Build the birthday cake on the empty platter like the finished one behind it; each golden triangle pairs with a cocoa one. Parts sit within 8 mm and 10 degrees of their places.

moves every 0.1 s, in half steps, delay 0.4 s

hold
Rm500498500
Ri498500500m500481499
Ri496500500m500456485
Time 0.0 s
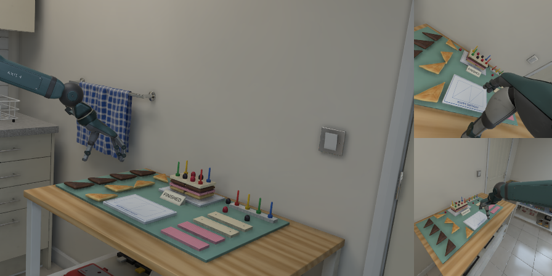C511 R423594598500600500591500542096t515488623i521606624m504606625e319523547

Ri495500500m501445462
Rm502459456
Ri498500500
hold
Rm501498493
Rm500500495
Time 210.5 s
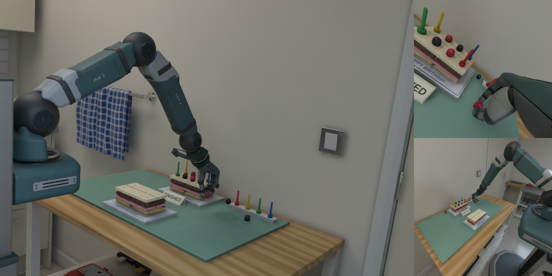C511 R508622617501600500574499567007t515531624i515561626m507544571e448497559

R392482473498486501500
R392484473500486500500
R398488476500486500500
R412492479499486503500
R432496485499490503500
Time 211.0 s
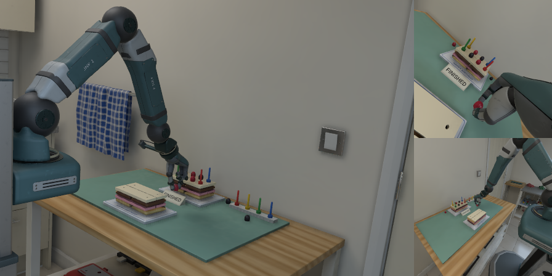C511 R479616609501600500566499575007t515531624i515561626m507544571e434484554

R452502490499492503500
R472502496
hold
hold
hold
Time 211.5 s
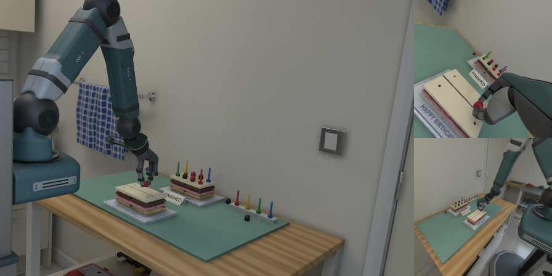C511 R458613603501600501558499581007t515531624i515561626m507544571e426478552

R498512501
R498524501
R498526501
R498520501
R500516500
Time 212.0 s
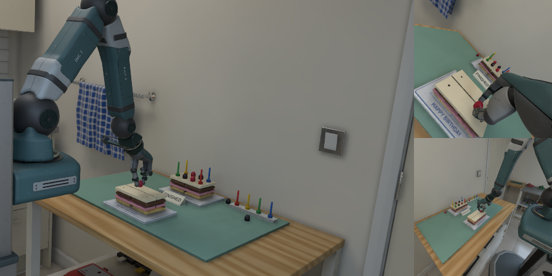C511 R454614602500600500557500582007t515531624i515561626m507544571e425478552

R500512500
hold
R500502500
hold
hold
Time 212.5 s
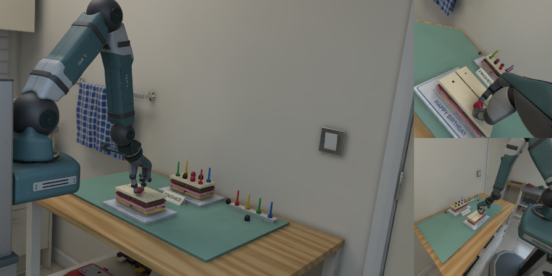C511 R454620602500600500556500583007t515531624i515561626m507544571e427482556

Rt500502500
Rt500501500i500499500
Rt500499500i500501500
Rt500497500i500503500
Rt500496500i500504500
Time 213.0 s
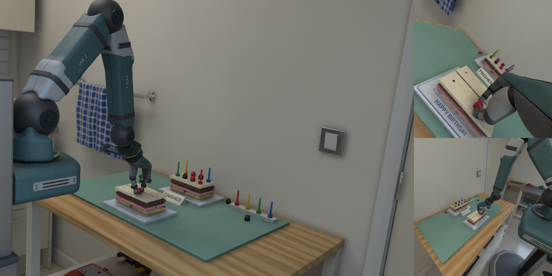C511 R454620602500600500556500583007t515531624i515561626m507544571e428482557

hold
Rt500499500i499504500m500500502
Ri500502500
R500498500m500500502
R500492500m500500502
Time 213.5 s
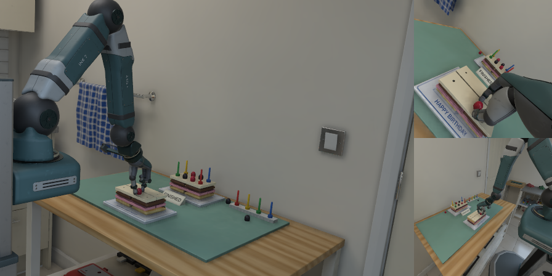C511 R454620602500600500556500583012t515527624i515565626m507544571e428482557

R500484500
R500478500
R500476500
R500478500
R500484500
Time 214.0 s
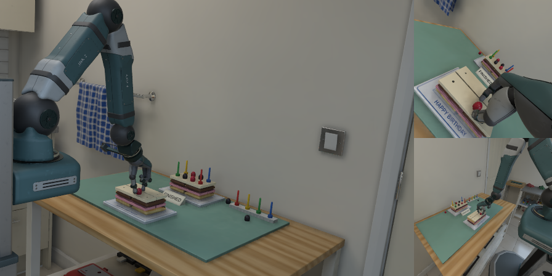C511 R454618602500600500556500583013t515527624i515567626m507543574e427481556

hold
hold
hold
R521498499500504500500t500497500i500503499
R543496502500508500500
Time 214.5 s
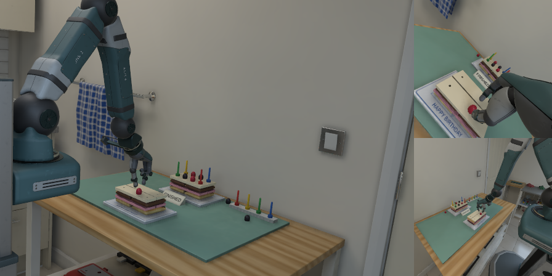C511 R454614602500600500556500583013t515527624i515567626m507543574e425478552

R569502502500512500500
R591508503500516500500
R608512504500520500500
R620516504500520500500
R623520502499518498500
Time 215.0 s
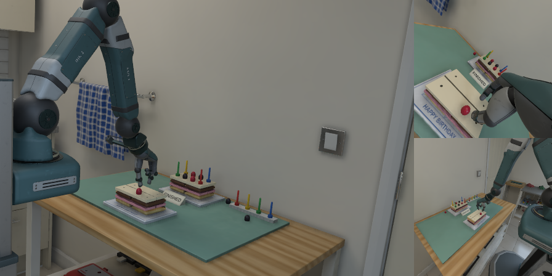C511 R460613603500600500560500580017t515525624i516569625m507543574e426478552

R623520502501518497500
R623520502502516499500
R623522502502516499500
R623522502501514497500
R624524504501512497500
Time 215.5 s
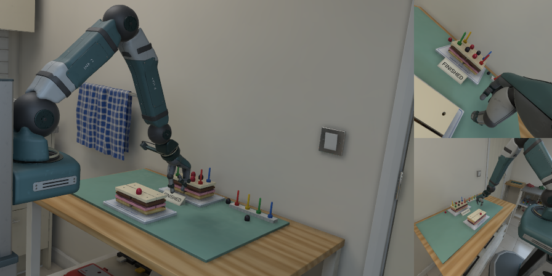C511 R493618605500600500574500567018t515524624i515570625m507543574e443489553

R621524503499512498500
R619526502500512500500
R610526503501510497500
R598524503501508497500
R575522501501506497500
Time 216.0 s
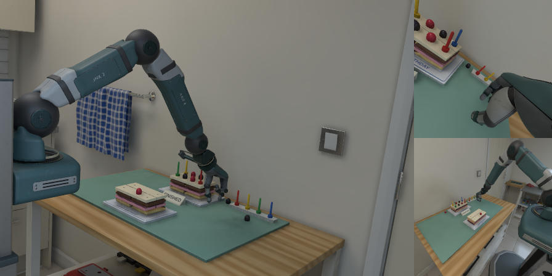C511 R523624606500600500581500558018t515524624i515570625m507543574e455501554

R550520502501504497500
R526512500
hold
hold
hold
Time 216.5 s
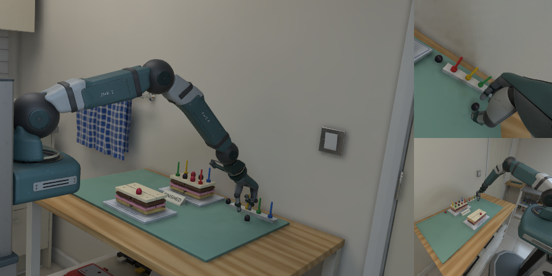C511 R549631607500600500586500551018t515524624i515570625m507543574e467523554

R500512500
R500524500
R500526500
R500520500
R500514500
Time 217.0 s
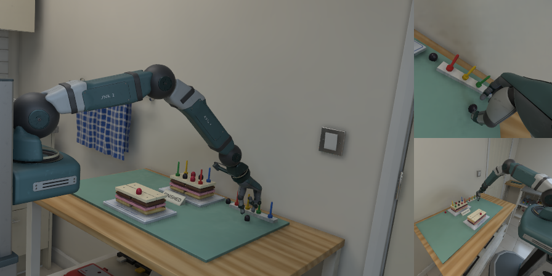C511 R550632607501600500586499551018t515524624i515570625m507543574e468524554

R500510500
R500506500
hold
hold
Rt500505500i499497500
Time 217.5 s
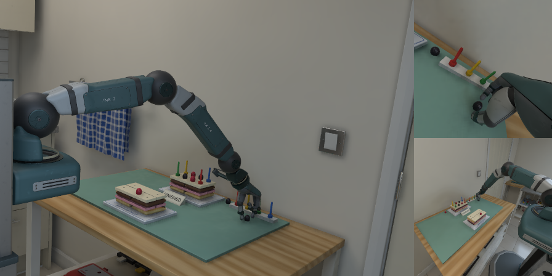C511 R550638607501600500586500551018t515524624i515570625m507543574e469528555

hold
Rt500505500i500497500
Rt500504500i500496500
Rt500504500
Ri500496500
Rt500504500i500496500
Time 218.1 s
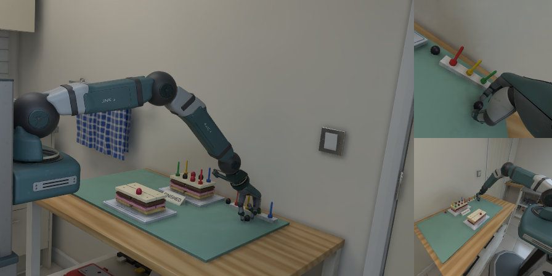C511 R550638607501600500586499551012t515529624i515567625m507543574e469528555

Rt500500499i500499500
Rt500502499i500499499m500500499
Rt500503499i500497499m500500498
Rm500500497
hold
hold
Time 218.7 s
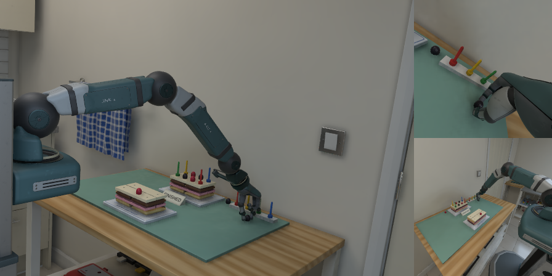C511 R550638607501600500586499551007t515532624i515564625m507543574e469528555

R500488500m500500499
R496474500
R471464502500498500500
R443462502500496500500
R419464503500492500500
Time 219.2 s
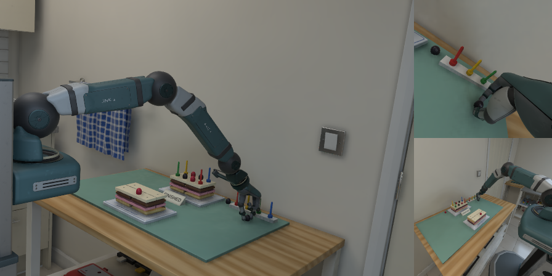C511 R550637607501600500586499551006t515532624i515563625m507544571e469528555

R404468505498490501500
R398472506498490501500
R396474507499490503500
R396476507499488503500
R396476507500486500500
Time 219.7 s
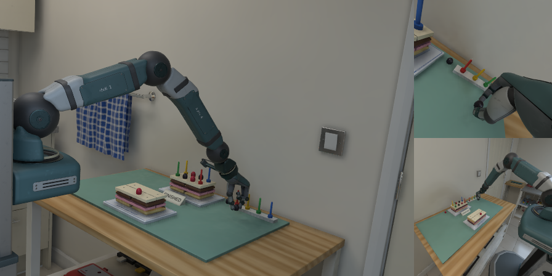C511 R536628608501600500583499555006t515532624i515563625m507544571e464515555

R396476507500486500500
R395478508499486503500
R395480508499486503500
R396480510499484503500
R396480510498482501500
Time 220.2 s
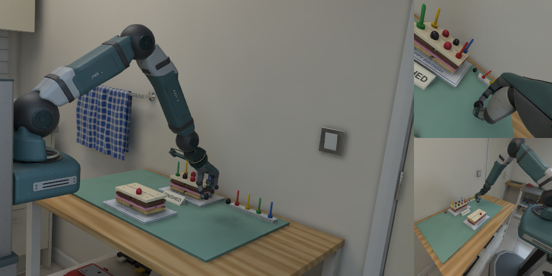C511 R506621609502600501576499565006t515532624i515563625m507544571e448495555

R395480508500482500500
R402484509501484502500
R414488508499484503500
R431494507498488501500
R450500507501490502500
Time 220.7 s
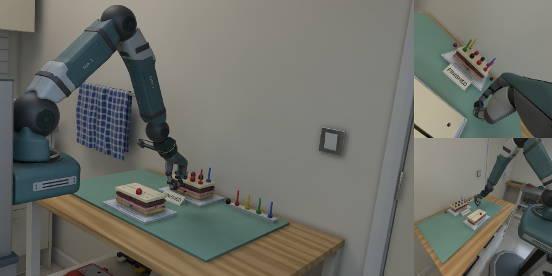C511 R481616610501600500566499575006t515532624i515563625m507544571e438486555

R473502505
hold
hold
hold
R500512500
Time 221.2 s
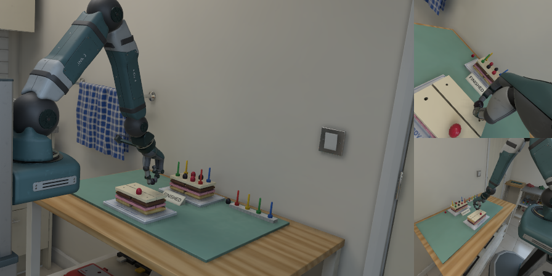C511 R462614611501600500557499582006t515532624i515563625m507544571e428481555

R498522501
R500524500500498500500
R500520500
R500516500500500500500
R500512500
R500508500
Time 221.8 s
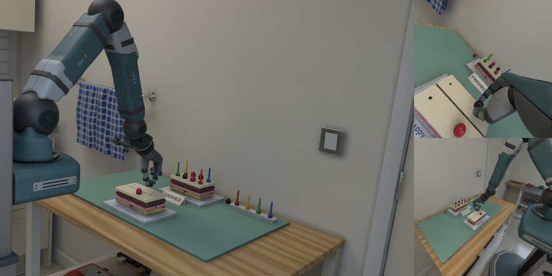C511 R462616611500600500557500582006t515532624i515563625m507544571e429483557

hold
hold
Rt501502500i500498500
Rt500501500i500499500
Rt500499500i500501500
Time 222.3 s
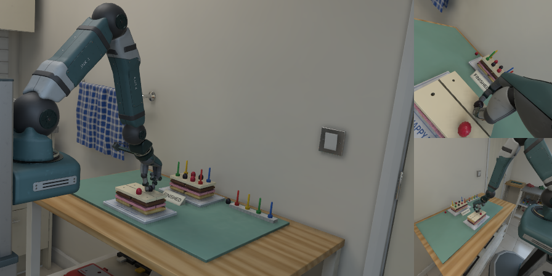C511 R462620611500600500557500582006t515532624i515563625m507544571e430485560

Rt500497500i500503500
hold
hold
Rt500498500m500500502
R500492500t500498500
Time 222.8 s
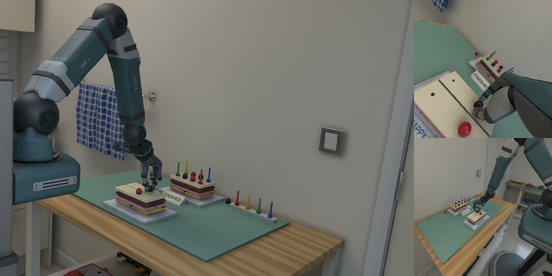C511 R462620611500600500557500582008t515531624i515565625m507544571e430485559

R500484500m499500502
R499478498m499500502
R500476500t500499500
R500478500
R500484500
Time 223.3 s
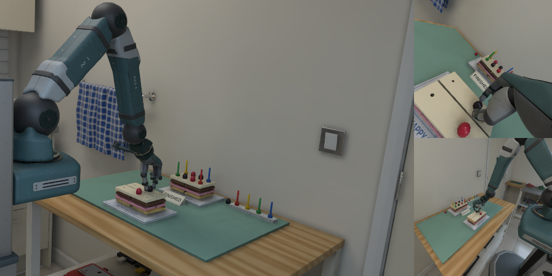C511 R462618611500600500557500582012t515528624i515567625m507544572e430484558

hold
R500498500
hold
hold
R494498518499494498500t500497500i500503500
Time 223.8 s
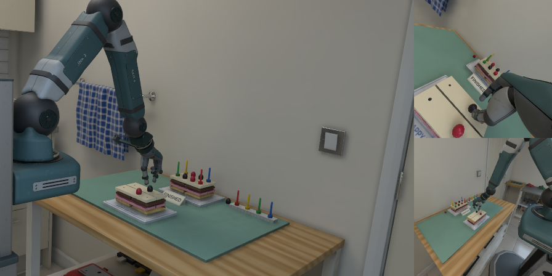C511 R462614612500600500557500582013t515527624i515567625m506543574e427481555

R488498538498488497500
R480504564499480494500
R478508582498476492500
R478514598498472492500
R481516610498472489500
R489520615498472489500
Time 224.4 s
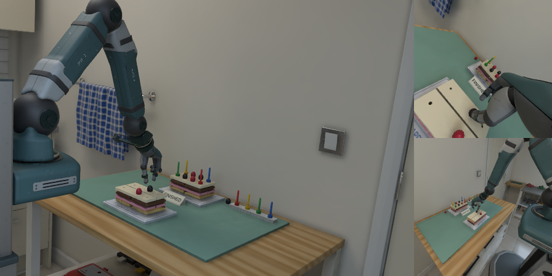C511 R460614617502600499552499586017t515525624i515569625m506544574e426483559

R497520614498476489500
R511522613498478489500
R519524611500480488500
R528524607500482488500
R539524605500484488500
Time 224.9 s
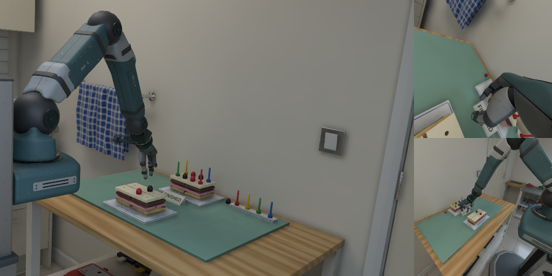C511 R457617642510599498530499595017t515524624i515570625m506544574e425492570

R550526601500486488500
R556526595500488488500
R559524584500490488500
R557524570501492490500
R549522552500496493500
